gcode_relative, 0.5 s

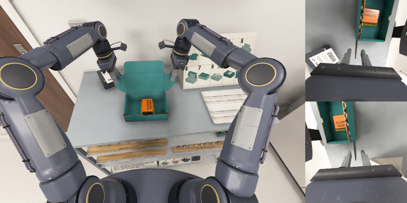R 569 -99 1030, -11 17 -98, 99 5 -10, 30. L 552 178 1028, -9 -18 -98, -99 -4 10, 30. Base. Head 0 52. Camera 49 0 1493, 61 0 -79, 0 -100 0

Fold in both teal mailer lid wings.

T1 G91 G1 X0.2 Y0.2 Z-0.8 A0.0 B0.0 C0.0 S0.0
T2 G91 G1 X0.0 Y0.0 Z0.0 A0.0 B0.0 C0.0 S0.0
